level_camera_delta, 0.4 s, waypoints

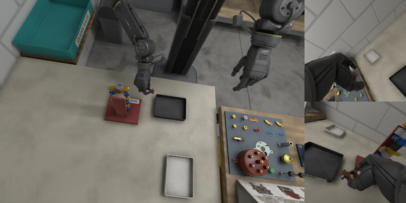R 48 675 347, 25 96 -9, -33 0 -94, 13, tips 13 21 104, 13 56 105, 5 37 54, -8 33 49, -18 33 44. L 297 388 247, 0 100 0, 11 0 99, 26, tips 12 -13 105, 13 -65 105, 5 -37 62, -9 -34 56, -18 -33 50. Base. Camera 748, 10 91 39, 99 -11 0

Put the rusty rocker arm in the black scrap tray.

R594505452500500500487t501516496i502485496m500501499r500501499l500501499 L500500500500500500500t500500500i500500500m500500499r500500499l500500500 B500500500
